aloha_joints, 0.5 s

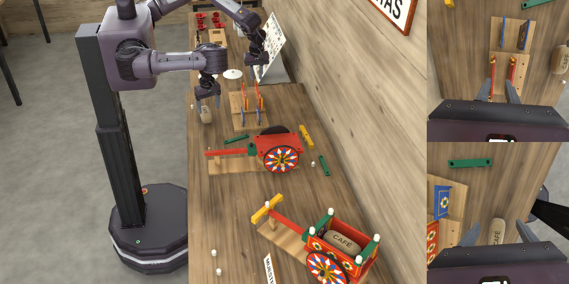R joints 92 8 -110 107 -71 -3 76, 345 18 108, -1 -1 -100, -93 -37 1, 80. L joints 110 17 -129 76 -62 26 -121, 581 141 184, 0 0 -100, -100 -1 0, 30. Torso joints 802. Base. Camera 334 -1562 1153, 1 79 -62, 100 -6 -5
[1.921, 0.299, -2.247, 1.318, -1.090, 0.457, -2.116, 0.28, 1.614, 0.142, -1.917, 1.876, -1.238, -0.057, 1.335, 0.73, 0.802, 0.000, 0.000, 0.000]

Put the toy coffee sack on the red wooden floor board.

[1.925, 0.297, -2.246, 1.317, -1.094, 0.461, -2.116, 0.28, 1.525, -0.100, -1.885, 1.666, -1.268, -0.075, 1.606, 0.73, 0.799, 0.000, 0.000, 0.000]
